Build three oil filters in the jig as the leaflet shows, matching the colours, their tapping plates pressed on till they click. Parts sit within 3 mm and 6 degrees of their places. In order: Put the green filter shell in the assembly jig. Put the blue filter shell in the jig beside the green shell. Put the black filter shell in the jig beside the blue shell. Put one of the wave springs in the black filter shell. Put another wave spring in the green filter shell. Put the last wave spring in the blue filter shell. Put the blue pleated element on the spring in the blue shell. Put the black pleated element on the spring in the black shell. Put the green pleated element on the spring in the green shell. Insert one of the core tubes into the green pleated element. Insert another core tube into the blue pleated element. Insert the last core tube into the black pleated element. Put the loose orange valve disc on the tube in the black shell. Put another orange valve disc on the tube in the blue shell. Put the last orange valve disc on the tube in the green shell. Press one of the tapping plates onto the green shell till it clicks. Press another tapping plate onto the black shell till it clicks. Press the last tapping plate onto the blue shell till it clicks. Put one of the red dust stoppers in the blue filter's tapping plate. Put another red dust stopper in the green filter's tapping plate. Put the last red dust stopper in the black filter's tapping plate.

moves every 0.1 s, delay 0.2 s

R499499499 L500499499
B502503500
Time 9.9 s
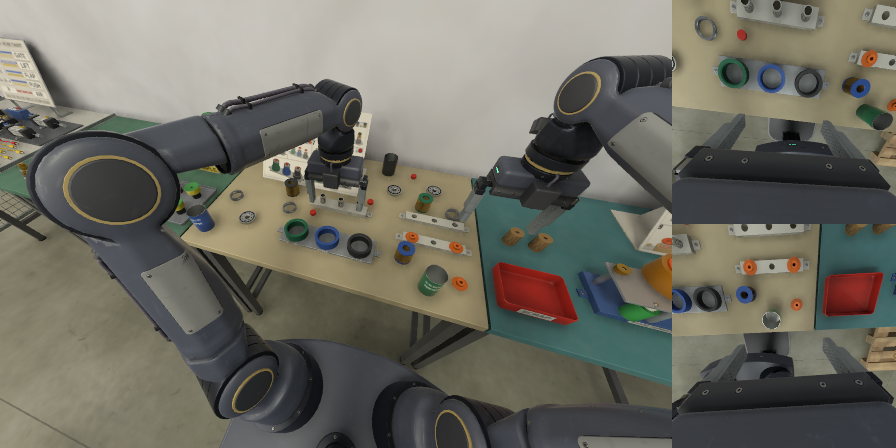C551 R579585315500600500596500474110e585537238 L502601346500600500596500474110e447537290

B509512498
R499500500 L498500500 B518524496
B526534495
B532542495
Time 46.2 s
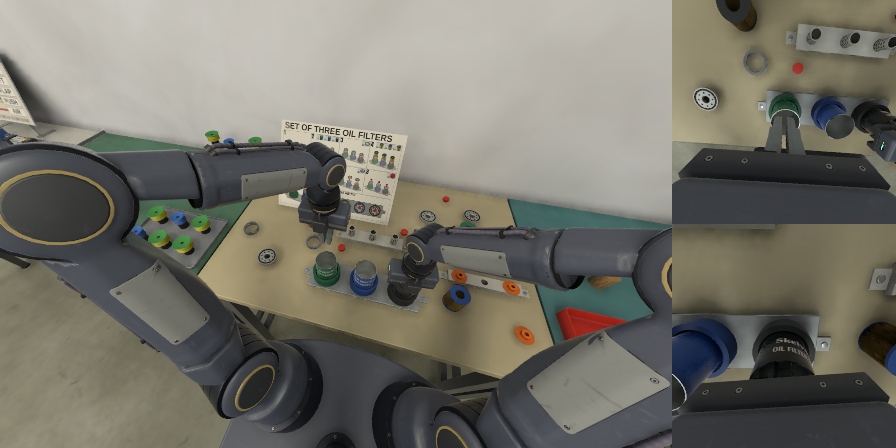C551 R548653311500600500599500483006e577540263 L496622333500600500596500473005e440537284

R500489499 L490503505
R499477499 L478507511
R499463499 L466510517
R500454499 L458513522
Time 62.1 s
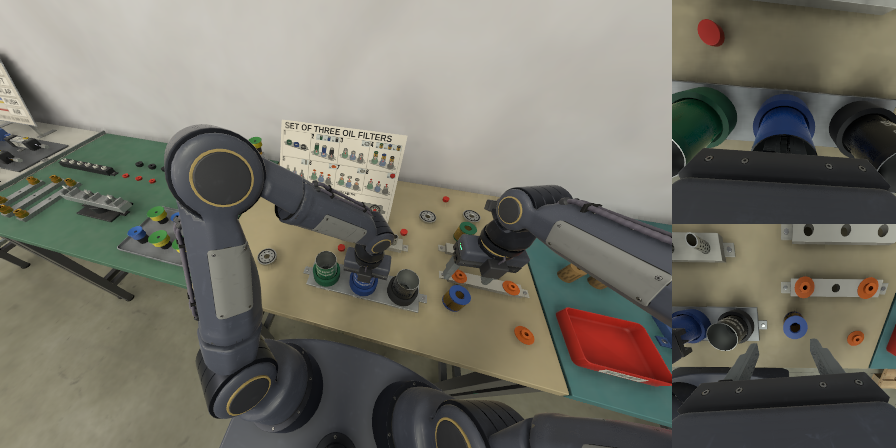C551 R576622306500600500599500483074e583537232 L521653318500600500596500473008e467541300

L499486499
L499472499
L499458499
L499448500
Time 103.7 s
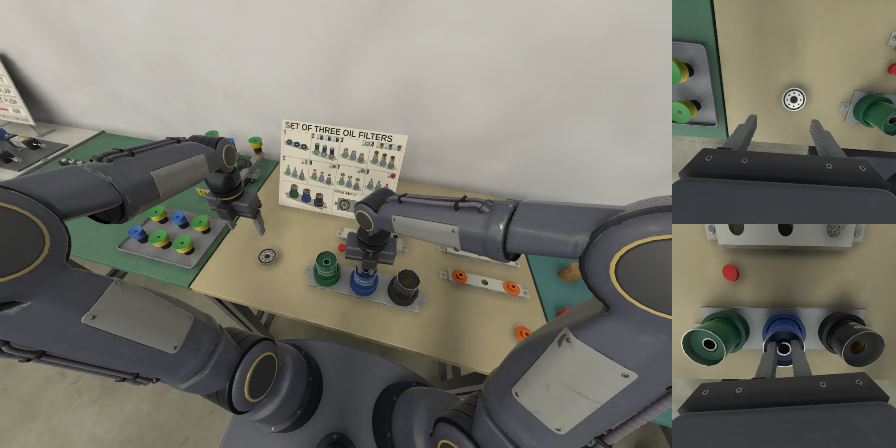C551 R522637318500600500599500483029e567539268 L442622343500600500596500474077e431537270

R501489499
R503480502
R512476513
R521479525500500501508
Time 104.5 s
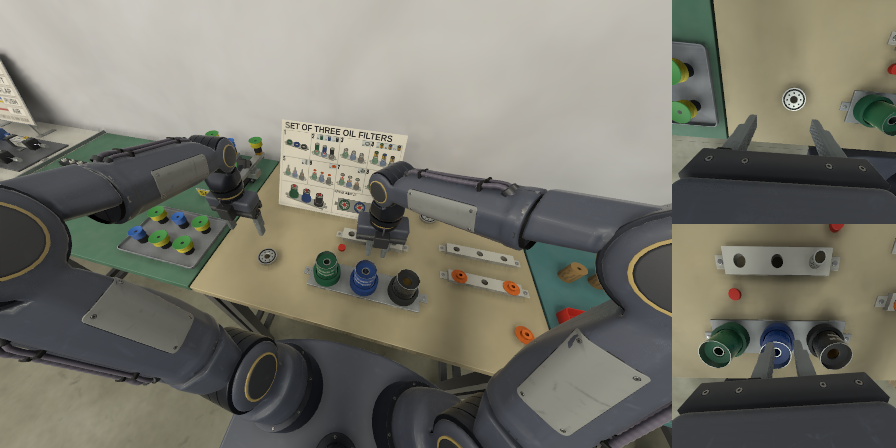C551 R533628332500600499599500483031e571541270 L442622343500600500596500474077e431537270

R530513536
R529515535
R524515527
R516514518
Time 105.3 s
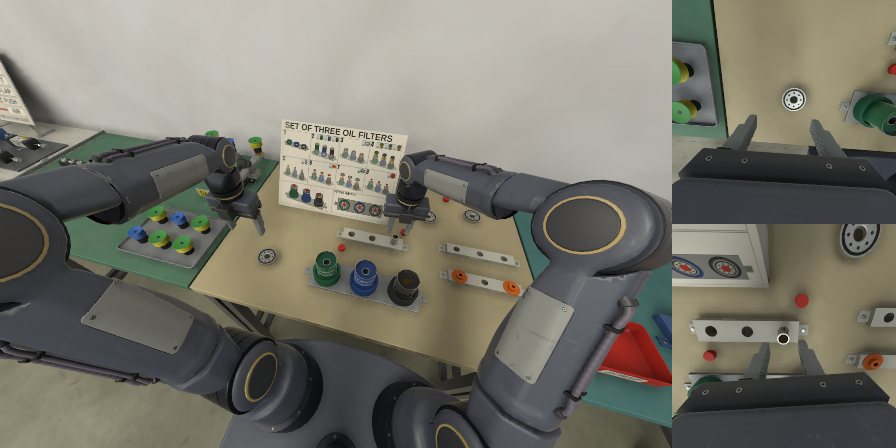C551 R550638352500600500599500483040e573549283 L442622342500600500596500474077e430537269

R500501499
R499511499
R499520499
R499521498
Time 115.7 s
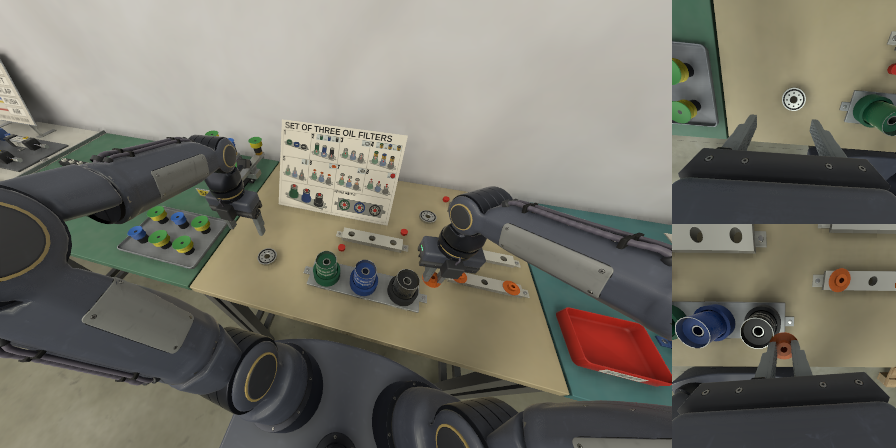C551 R553624310500600500599500483020e582536242 L442622343500600500596500474077e431537270

R489500503
hold
hold
hold
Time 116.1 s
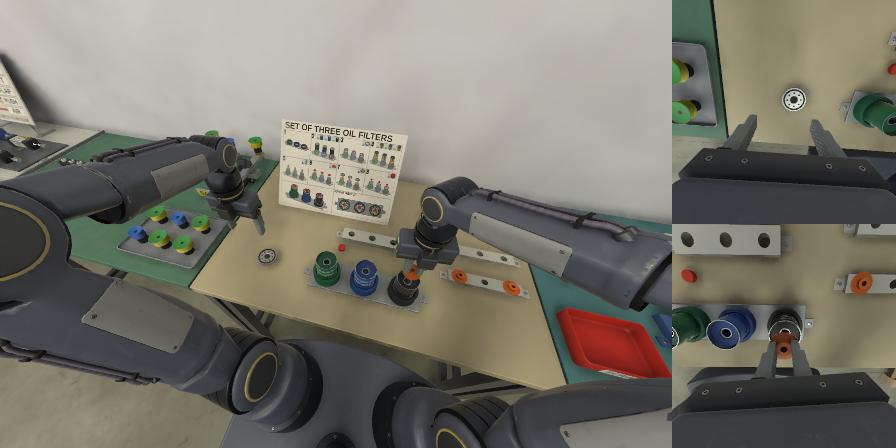C551 R548624311500600500599500483020e580536246 L442622343500600500596500474077e430537270

R501510500
R502520500
R502524500
R501520499
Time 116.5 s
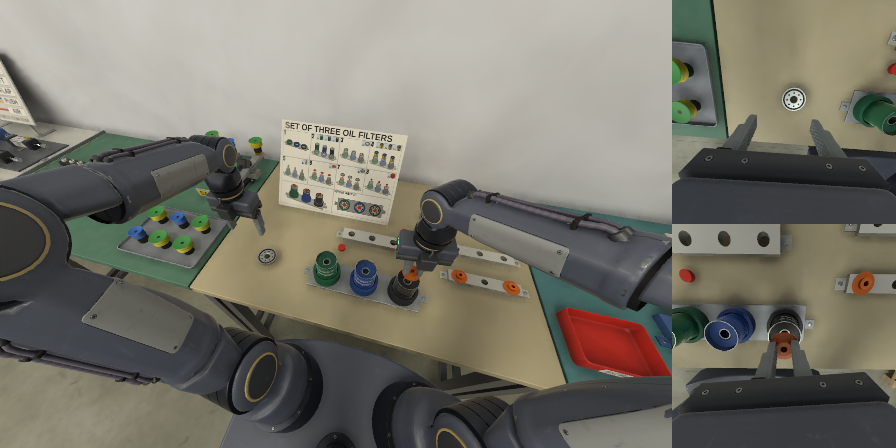C551 R548630312500600500599500483020e580536248 L442622343500600500596500474077e431537270

R500514499
R500509499
R500506499
R500504498
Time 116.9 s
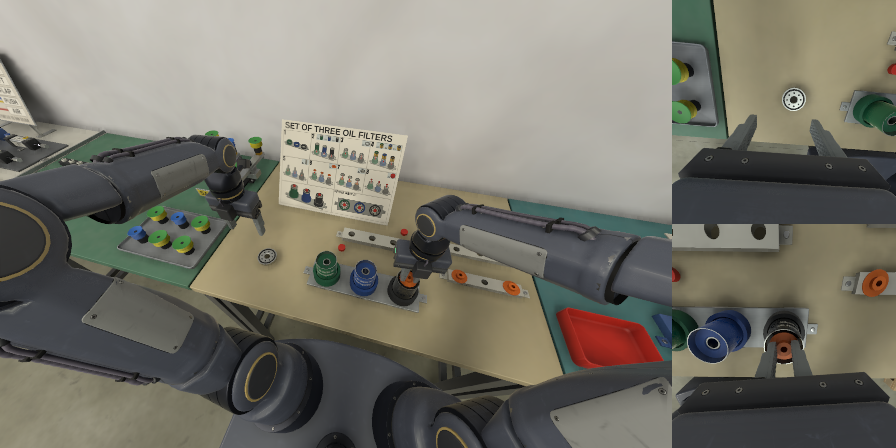C551 R548636312500600500599500483020e580537252 L442622343500600500596500474077e431537270

hold
hold
hold
R500500499500500500510
R500500499500500500508
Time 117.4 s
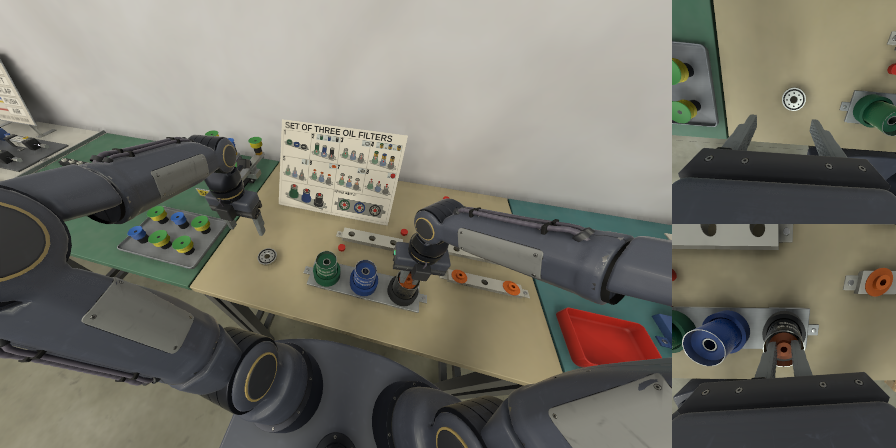C551 R548637311500600500599500483020e579537252 L442622343500600500596500474077e431537270

hold
hold
hold
hold
R501493499
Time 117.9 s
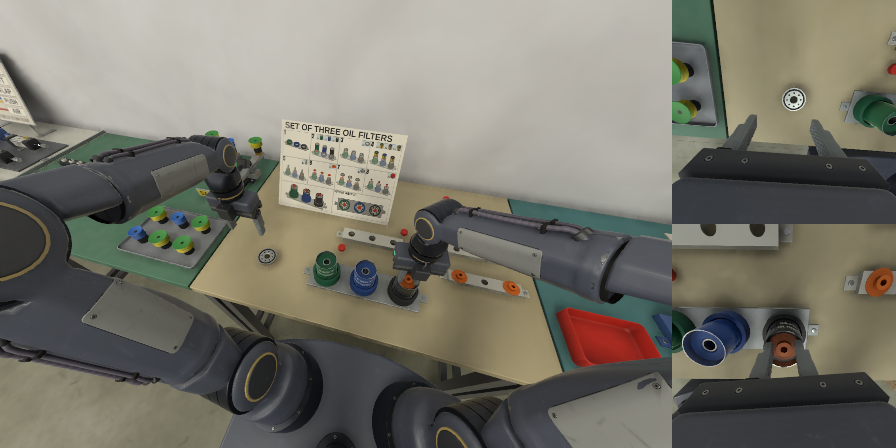C551 R548637311500600500599500483028e579537252 L442622343500600500596500474077e431537270

R503483499
R513476499
R530477500
R544485500500500500504
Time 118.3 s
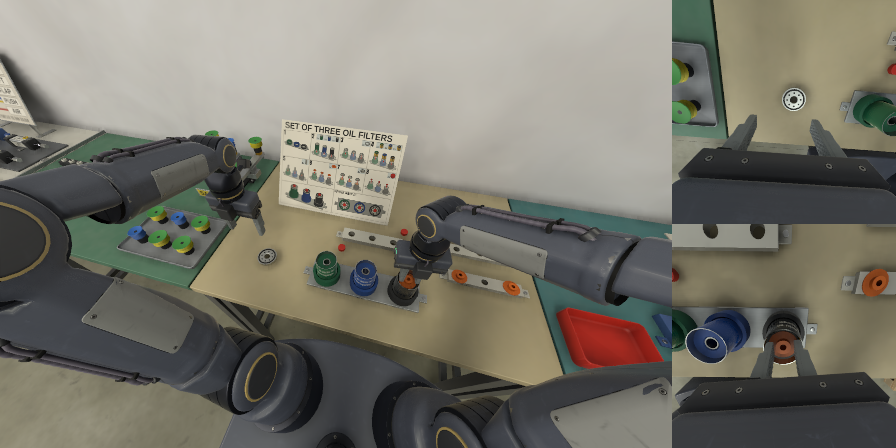C551 R549632311500600500599500483028e581537248 L442622343500600500596500474077e431537270

R550495500
R552503500500500499506
R552507501
R552508501
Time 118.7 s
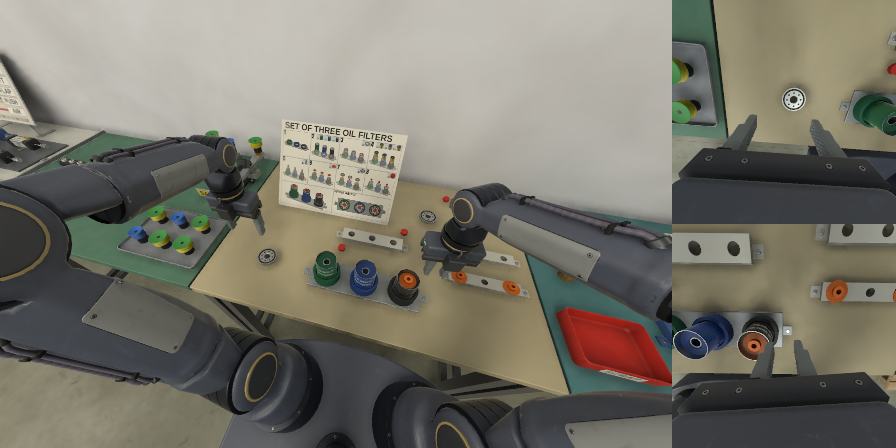C551 R570628312500600500599500483034e583537242 L442622343500600500596500474077e430537270

R551508500
R552508500500500500504
R551508500
R552509501
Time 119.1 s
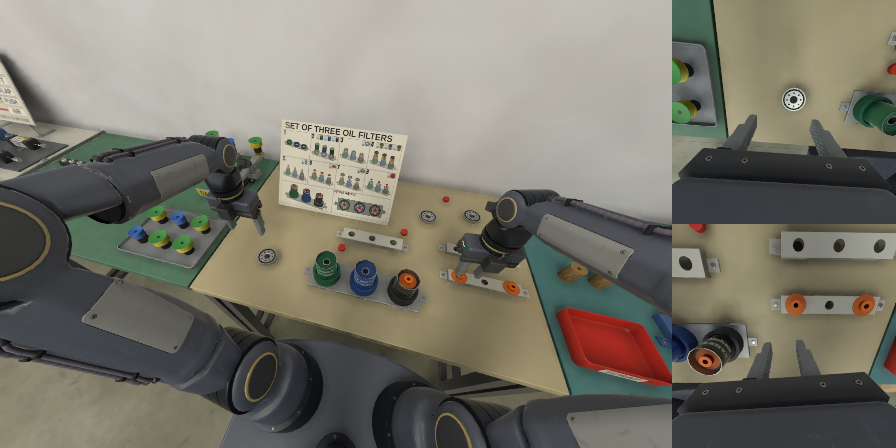C551 R592631312500600500599500483038e586538243 L442622343500600500596500474077e430537270

R551509501
R550511500
R549515500
R541519500501500499503
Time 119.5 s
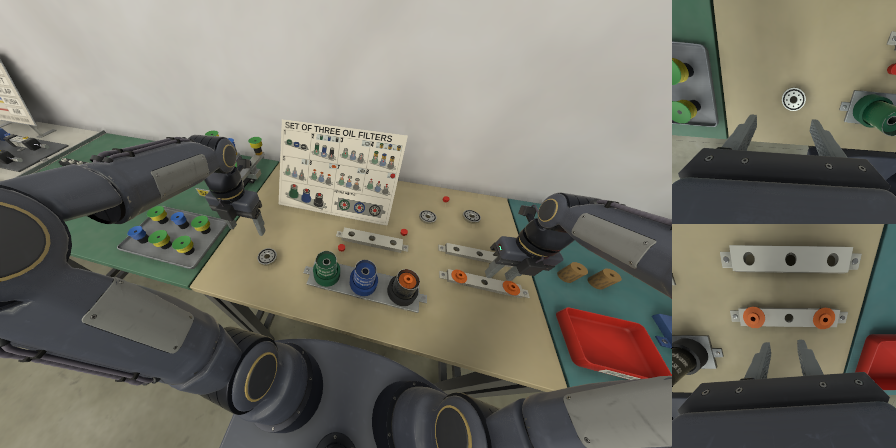C551 R614636313499600500599501483038e590540248 L442622343500600500596500474077e430537270

R526521500
R514517499
R505509499
hold
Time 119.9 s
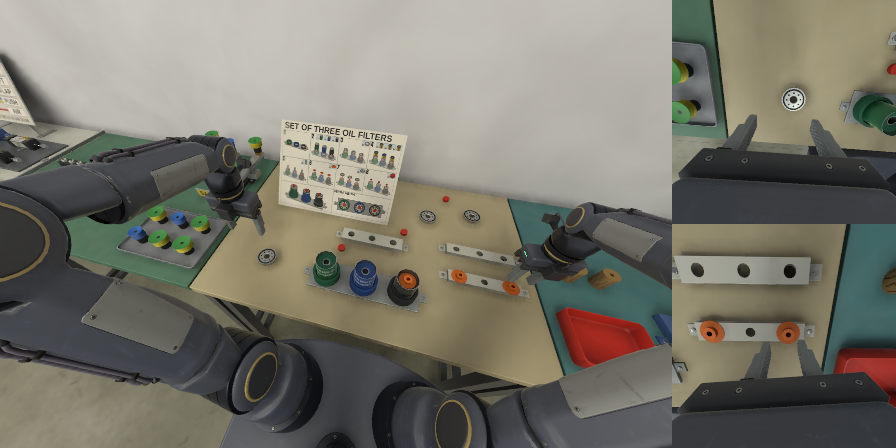C551 R626643313500600500599500483038e594544254 L442622343500600500596500474077e430537270

hold
hold
hold
hold
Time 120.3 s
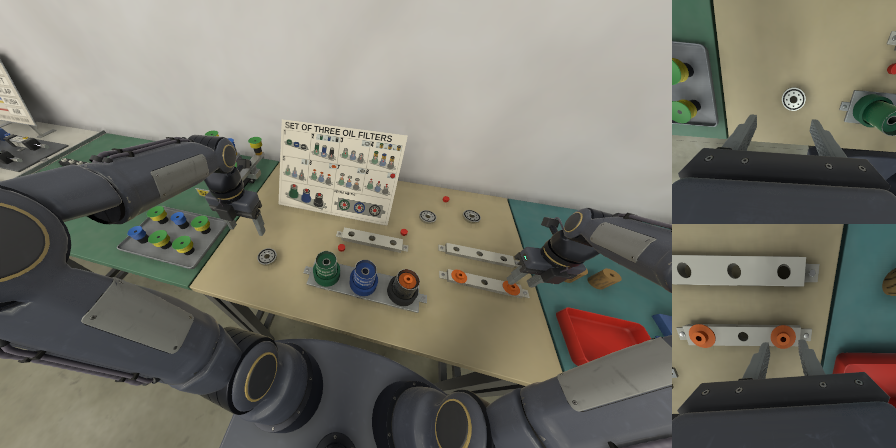C551 R627644313500600500599500483041e595544255 L442622343500600500596500474077e430537270

hold
hold
R499499500
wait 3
R499511499
R499521498
R500521498
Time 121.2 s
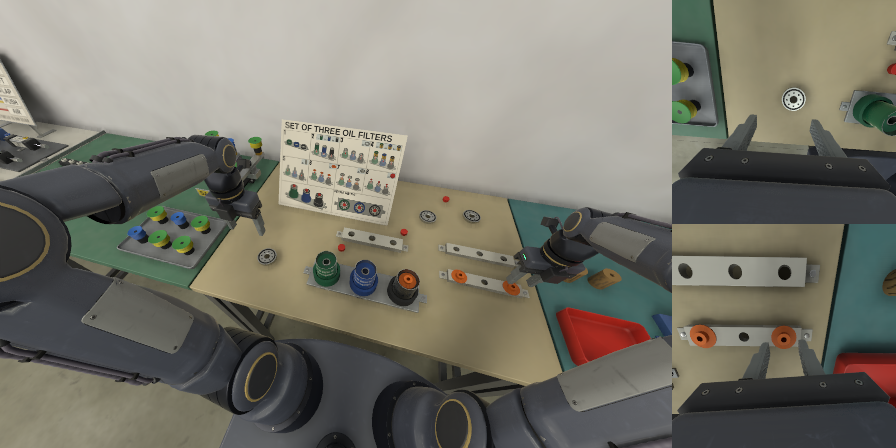C551 R626646313500600500599500483041e595544255 L442622343500600500596500474077e430537270

R500513499
R499506499
hold
R500499499
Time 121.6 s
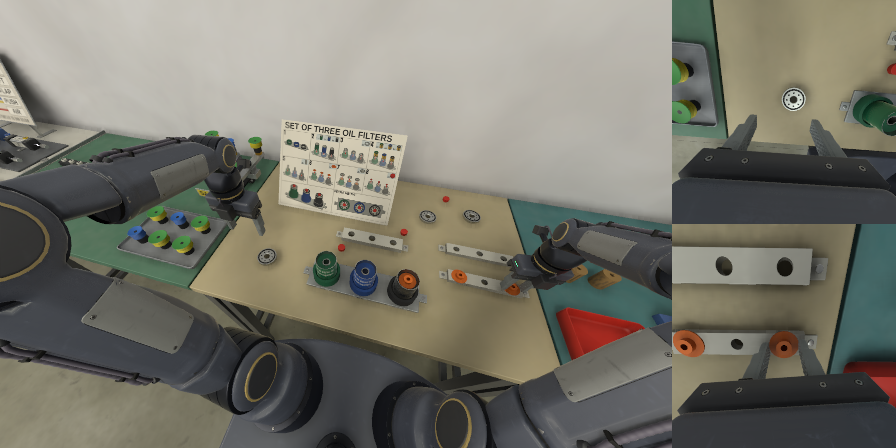C551 R626653313500600500599500483041e596546258 L442622343500600500596500474077e430537270

R500499499500500500472
hold
hold
hold
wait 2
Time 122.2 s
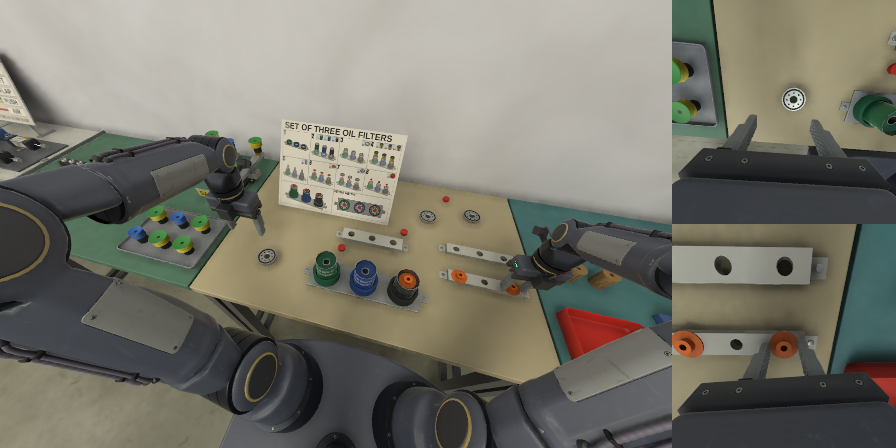C551 R626653313500600500599500483022e596546258 L442622343500600500596500474077e430537270

hold
hold
R499493500500500500491
R498481500
R490470500
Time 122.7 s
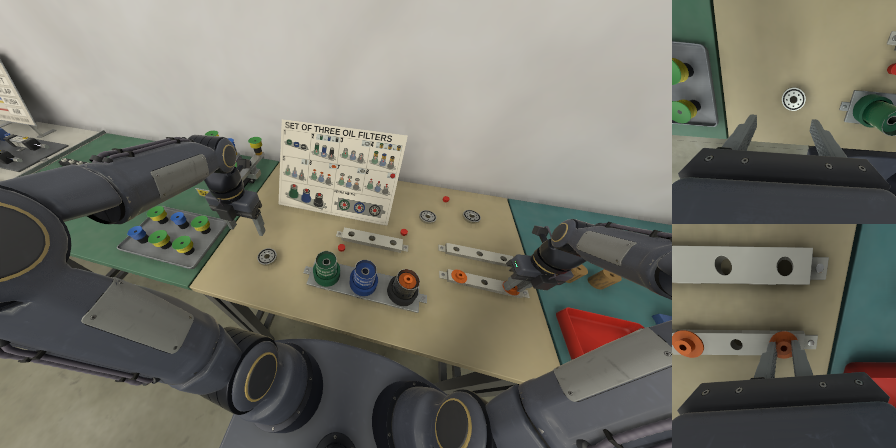C551 R626652313500600500599500483021e596546258 L442622343500600500596500474077e430537270

R477463500
R463465500
R454474501
R449482502
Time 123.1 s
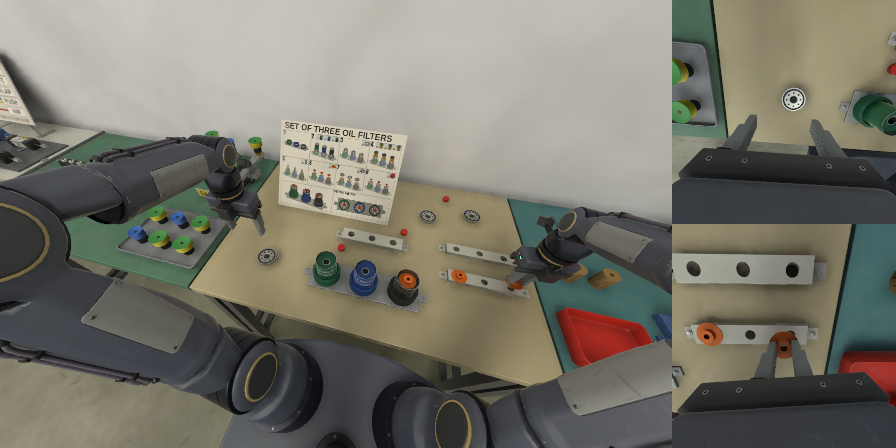C551 R620640313500600501599500483021e591541250 L442622343500600500596500474077e430537270

R446488502
R447491501
R446492501
R445491502
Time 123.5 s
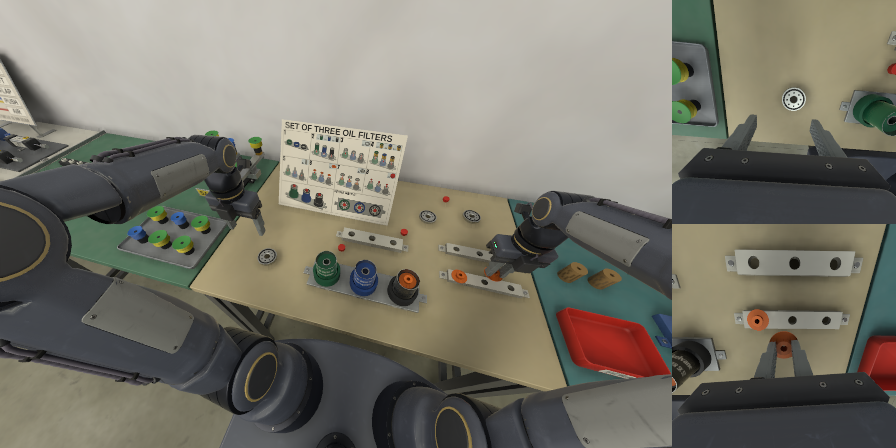C551 R596632314501600500599499483021e586538245 L442622343500600500596500474077e430537270

R446492502
R445492502
R445492501
R446492501
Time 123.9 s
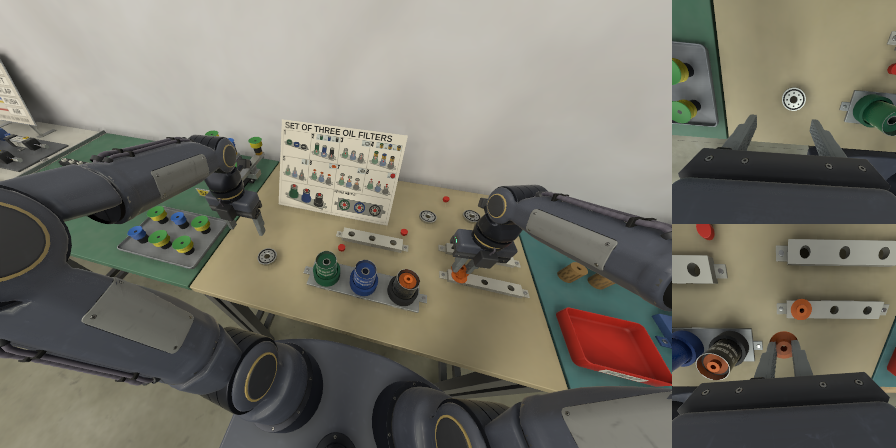C551 R576630316501600500599499483021e583537246 L442622343500600500596500474077e430537270

R447492501
R447491502
R446491502
R447493501
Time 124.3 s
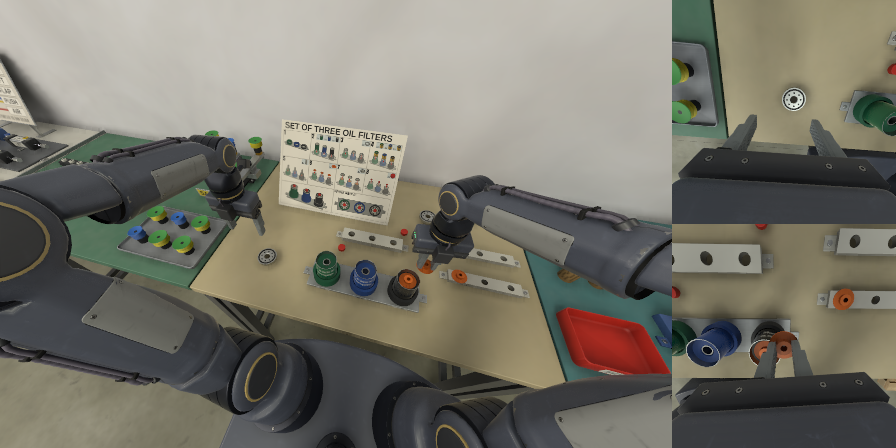C551 R553626317501600500599499483021e579537251 L442622343500600500596500474077e430537270

R447494501
R452496501
R461500501
R476503500
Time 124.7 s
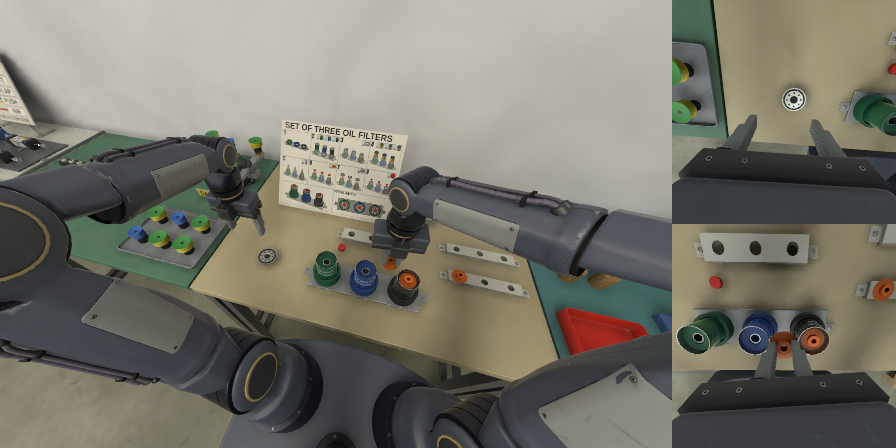C551 R528623318501600500599499483021e572537260 L442622343500600500596500474077e431537270

R490502499
hold
hold
hold
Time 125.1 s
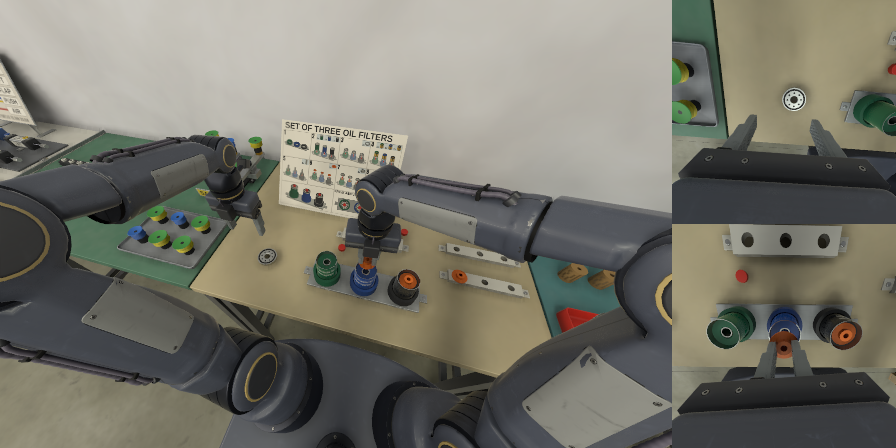C551 R521624318500600500599500483021e569537263 L442622343500600500596500474077e431537270

hold
hold
R502499499
hold
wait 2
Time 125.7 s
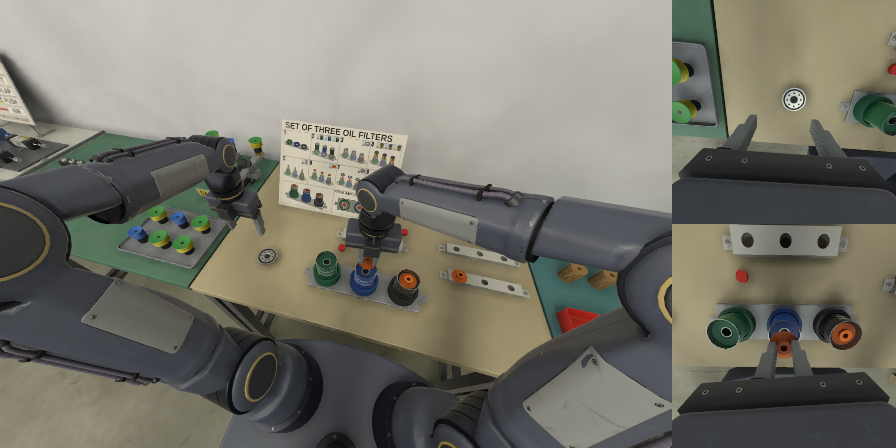C551 R522624319500600500599500483021e569537262 L442622343500600500596500474077e431537270

R500510499
R501521499
R501525498
R501521498
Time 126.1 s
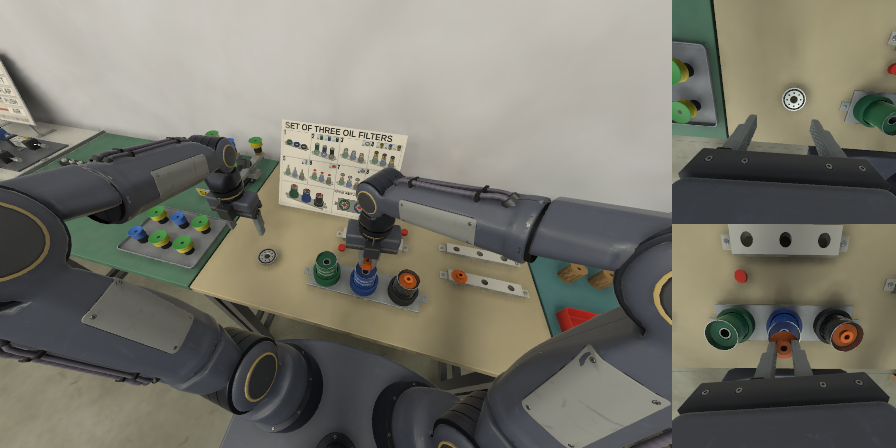C551 R522629319500600500599500483021e568538264 L442622343500600500596500474077e431537270

R500514498
R500509499
R500505499
R501504499
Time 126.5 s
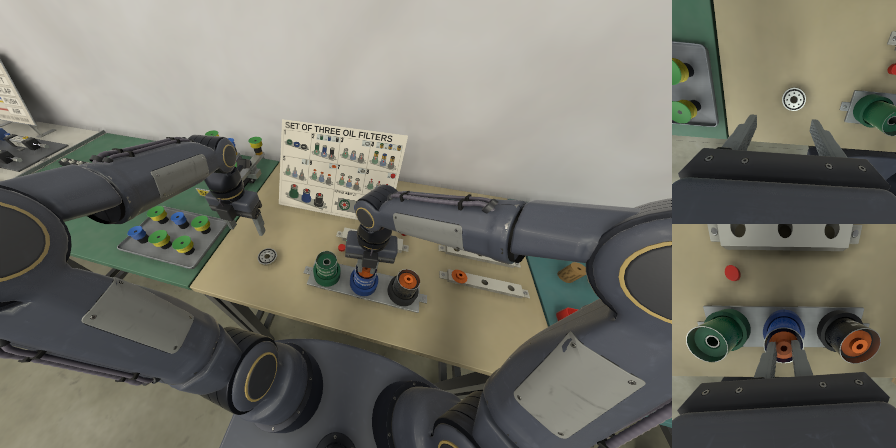C551 R522636318500600500599500483021e567539267 L442622343500600500596500474077e431537270

R501502499
hold
hold
R500501499500500500510
R500501499500500500507
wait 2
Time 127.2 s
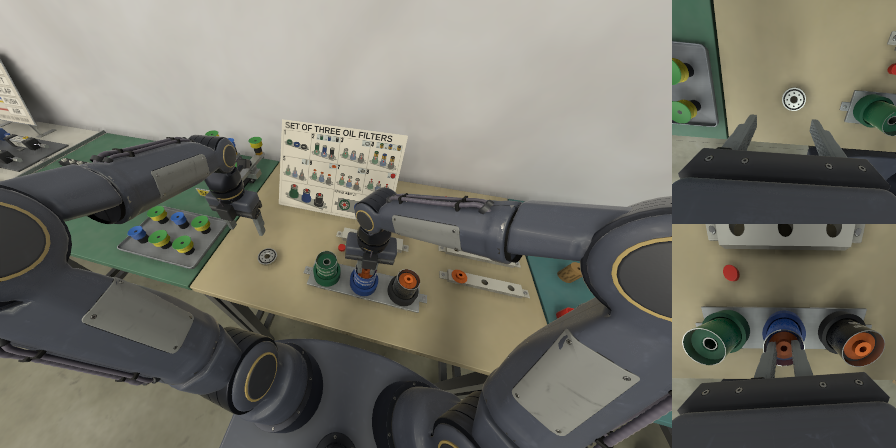C551 R522636319500600500599500483021e567539268 L442622343500600500596500474077e431537270

hold
hold
R501493498
R502481498
R512472499500500500503
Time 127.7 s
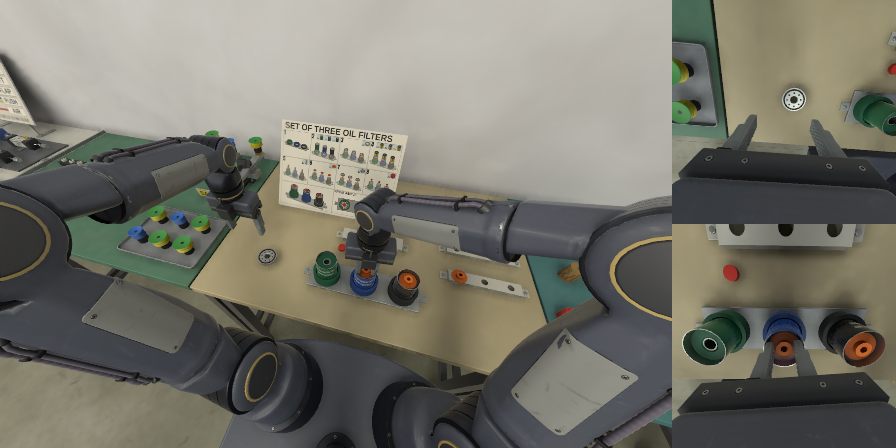C551 R522637318500600500599500483028e567539267 L442622343500600500596500474077e431537270

R529471501
R544479502500500500505
R552494502
R555507502500500500507
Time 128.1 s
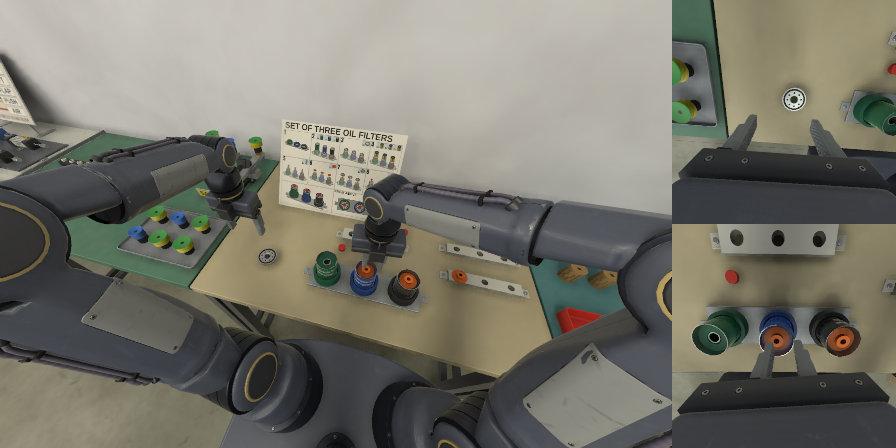C551 R530626319500600500599500483028e573537259 L442622343500600500596500474077e431537270

R555513503
R554515502
R553515502
R553515502500500499505
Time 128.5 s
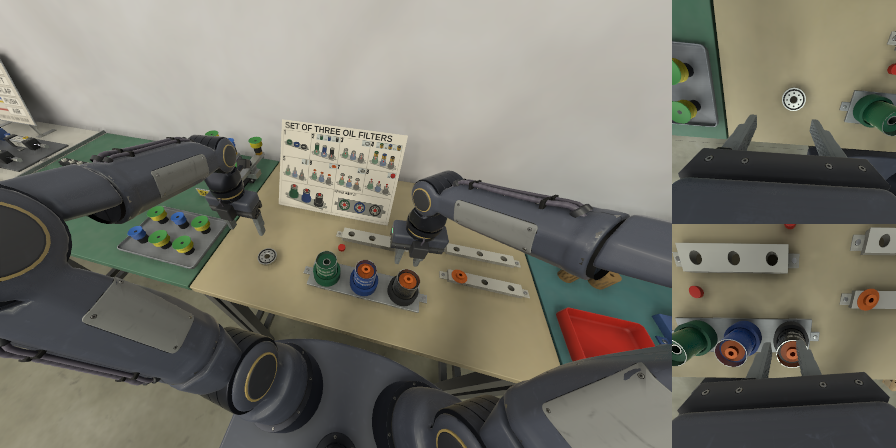C551 R555630320500600500599500483035e580537254 L442622343500600500596500474077e430537270

R553515502
R554516502
R553517503
R546518502
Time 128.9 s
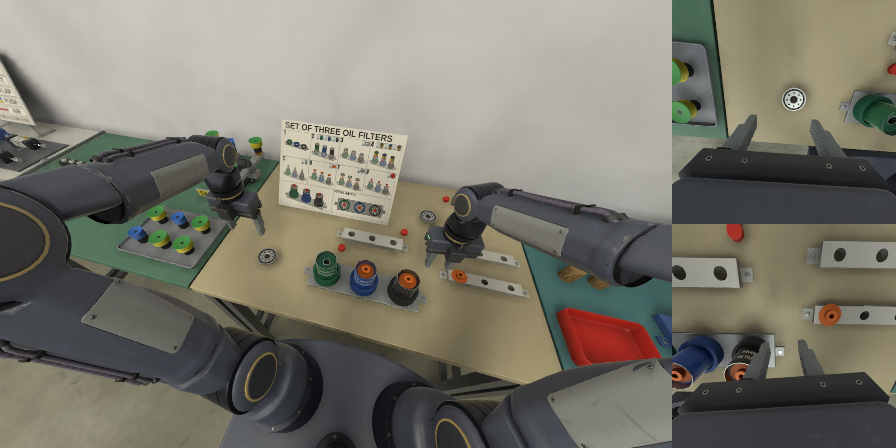C551 R578637321500600500599500483040e585539254 L442622343500600500596500474077e430537270

R534518501
R520514500
R509507500
hold
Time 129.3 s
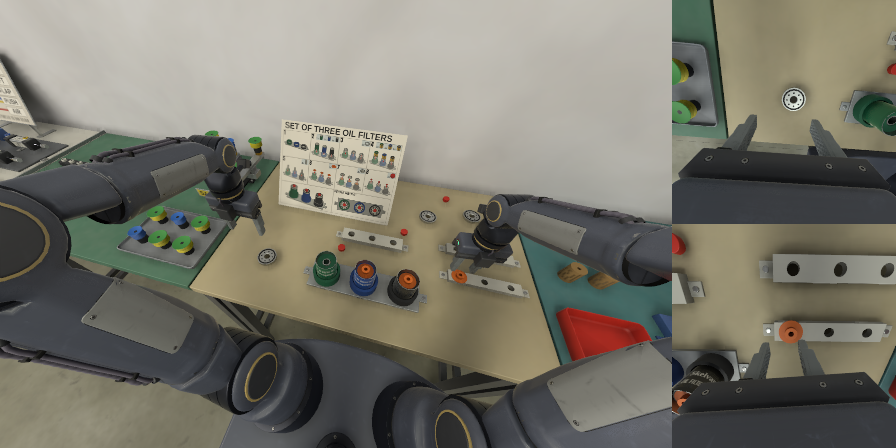C551 R592644322500600500599500483040e588541257 L442622343500600500596500474077e430537270

hold
hold
hold
R499499499
hold
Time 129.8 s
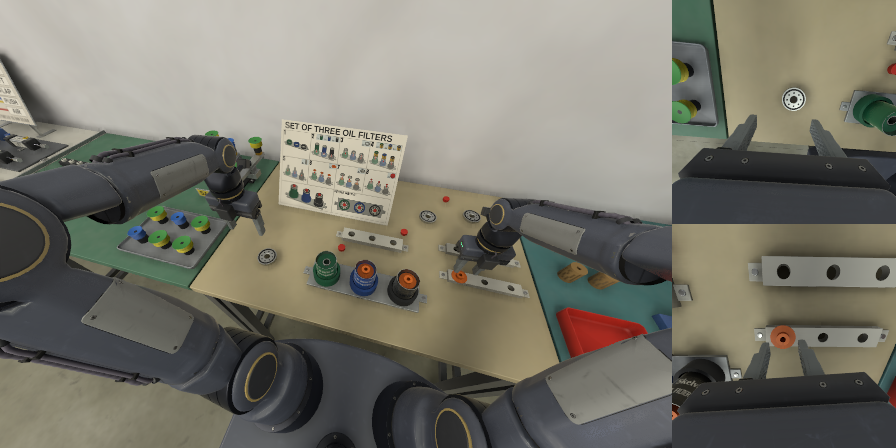C551 R593645322500600500599500483040e588542258 L442622343500600500596500474077e430537270

R499499499
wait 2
R499510499
R499521499
R500521499
R500514499
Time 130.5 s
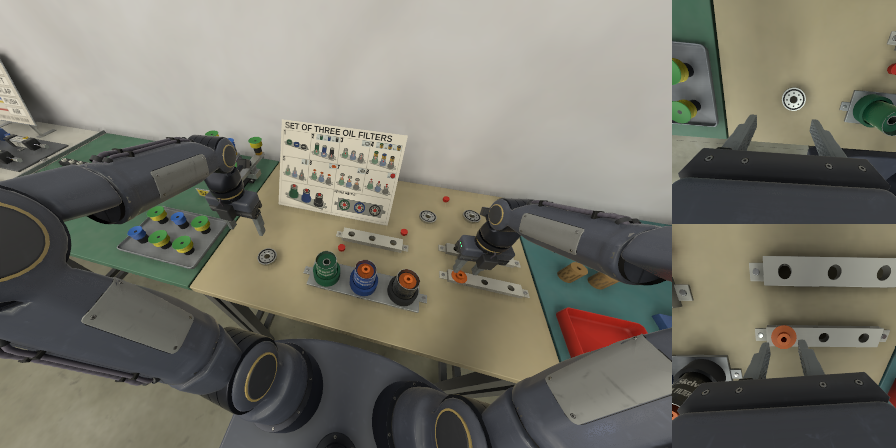C551 R593647322500600500599500483040e589542260 L442622343500600500596500474077e430537270

R500506499
hold
hold
R500499499500500501473
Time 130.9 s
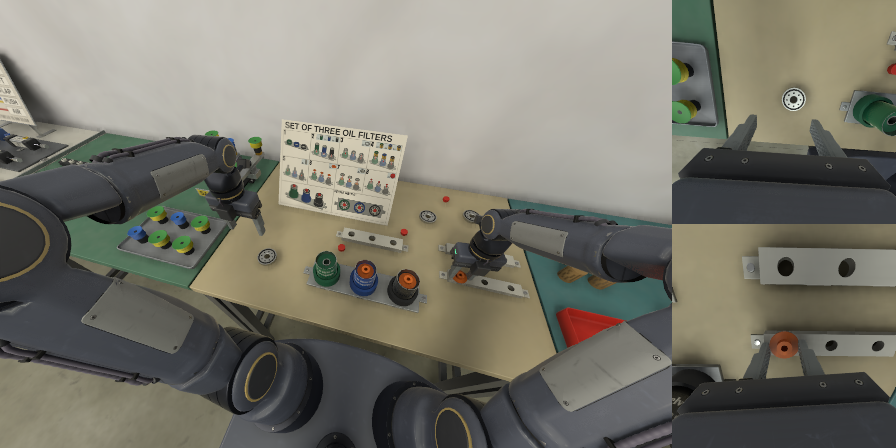C551 R593653322500600500599500483040e589543262 L442622343500600500596500474077e430537270

hold
hold
hold
hold
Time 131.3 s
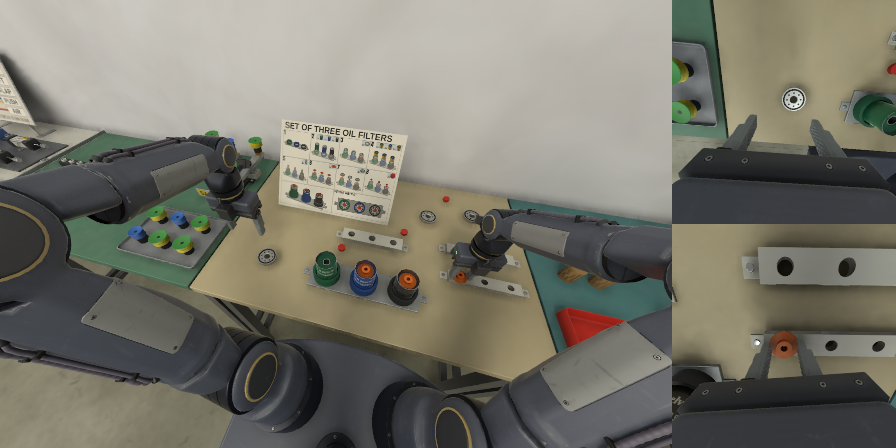C551 R593653322500600500599500483021e589544262 L442622343500600500596500474077e430537270

hold
R500498499501500500491
R499486499
R496472499
R486460500
